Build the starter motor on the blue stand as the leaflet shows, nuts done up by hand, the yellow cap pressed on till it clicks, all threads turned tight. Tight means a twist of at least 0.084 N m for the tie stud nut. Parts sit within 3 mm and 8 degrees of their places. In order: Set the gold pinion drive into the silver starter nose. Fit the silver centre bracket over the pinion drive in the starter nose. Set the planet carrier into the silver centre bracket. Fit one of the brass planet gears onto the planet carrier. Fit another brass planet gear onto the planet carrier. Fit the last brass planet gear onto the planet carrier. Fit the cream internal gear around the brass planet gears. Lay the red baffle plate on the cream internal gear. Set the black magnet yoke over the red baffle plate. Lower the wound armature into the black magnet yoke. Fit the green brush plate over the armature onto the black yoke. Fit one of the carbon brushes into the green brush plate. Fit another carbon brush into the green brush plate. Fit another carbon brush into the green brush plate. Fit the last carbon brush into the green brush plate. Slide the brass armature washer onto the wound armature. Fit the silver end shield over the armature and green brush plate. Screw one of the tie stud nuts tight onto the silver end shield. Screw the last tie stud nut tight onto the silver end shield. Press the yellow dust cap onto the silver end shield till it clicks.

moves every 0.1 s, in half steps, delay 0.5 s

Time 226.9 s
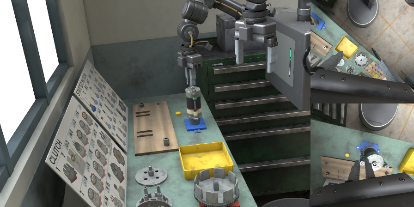C523 R522633602500600500547500412023e537545660 L561587502500600500552500415110e601522451

R502500500500374500500
R502500500500372500500
R500498500500372502500e508486496
R500500500500372500500
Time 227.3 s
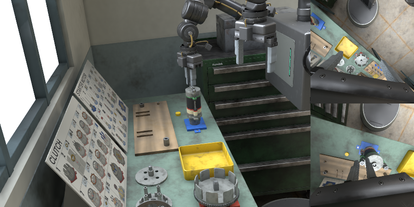C523 R522633602500600500557500418020e537545659 L561587502500600500552500415110e601522451

R500500500500372500500e510484496
R500500500500372500500
R500500500500372500500
R500500500500372500500e506488496
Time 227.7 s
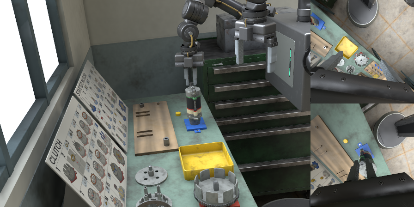C523 R522633602500600500600500498020e538543659 L561587502500600500552500415110e601522451

R500500500498372500500
R500500502500372500500e510484496
R502500500500372500500
R500498500500372502500
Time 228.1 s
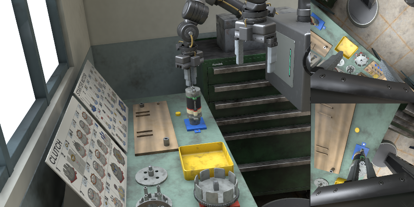C523 R522633602500600500565500576020e540540657 L561587502500600500552500415110e601522451

R500498500498372500500e508488496
R500500502500372500500
R500500500500372500500
R500500500500372500500e510488492
